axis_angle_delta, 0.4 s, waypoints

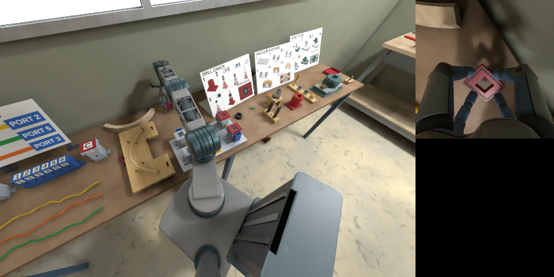R 647 -381 867, 0 0 -100, -33 -94 0, 66, tips 0 -42 156, 35 0 155, 0 42 157, -36 0 155. Base. Head -55 55. Camera -18 104 1545, 33 -47 -82, -82 -57 0

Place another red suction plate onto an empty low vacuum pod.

position: -11.3 6.7 6.0; rotation: -0.05 0.01 -1.00 2.3; gripper: 5.1; thumb: 0.0 1.6 -0.5; index: -1.9 -0.1 -0.7; middle: 0.0 -2.7 -0.9; ring: 1.9 -0.1 -0.7
base: 0.0 0.0 0.0
